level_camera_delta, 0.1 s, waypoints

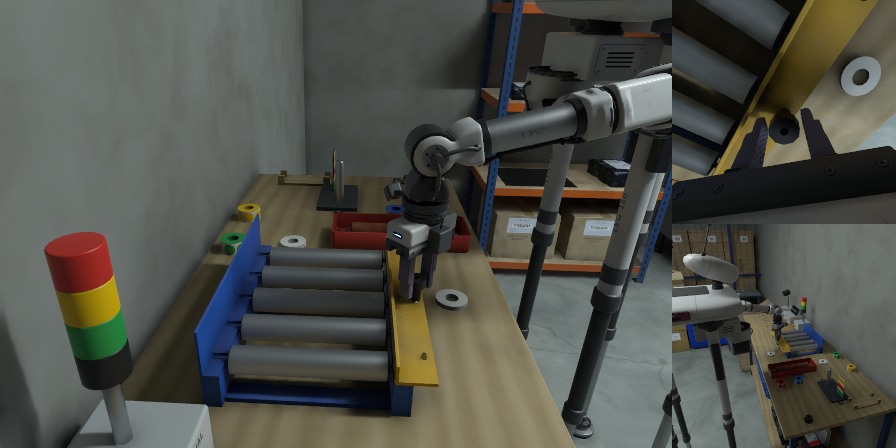R 133 408 658, -1 100 1, 75 0 66, 40. Base. Camera 500, 0 42 91, 100 -1 0

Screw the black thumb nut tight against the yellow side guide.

R500499500500446500500 B500500500
